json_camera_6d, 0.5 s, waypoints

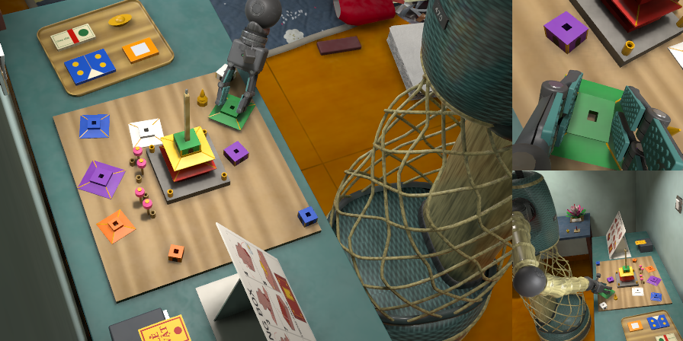R -57 -168 1805, -32 91 25, -91 -37 17, 43. Camera 1478, 7 -55 -83
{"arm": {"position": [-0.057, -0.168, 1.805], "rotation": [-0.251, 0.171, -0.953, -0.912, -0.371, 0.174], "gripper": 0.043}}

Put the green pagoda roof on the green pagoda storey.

{"arm": {"position": [-0.060, -0.204, 1.696], "rotation": [-0.337, 0.126, -0.933, -0.849, -0.469, 0.244], "gripper": 0.041}}
